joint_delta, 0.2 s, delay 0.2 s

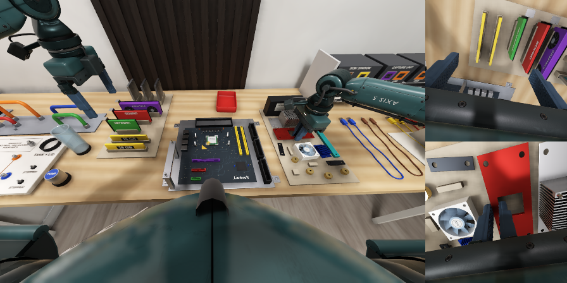R joints 90 60 -97 98 -91 82 -57, 469 -322 28, 0 1 -100, 100 7 0, 11. L joints 107 59 -91 96 101 -102 -50, 460 317 191, 0 0 -100, 100 3 0, 110. Torso joints 284. Base. Head 0 50. Camera 107 0 427, 64 0 -77, 0 -100 0

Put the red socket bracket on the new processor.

R528447526544519545598497 B500500500
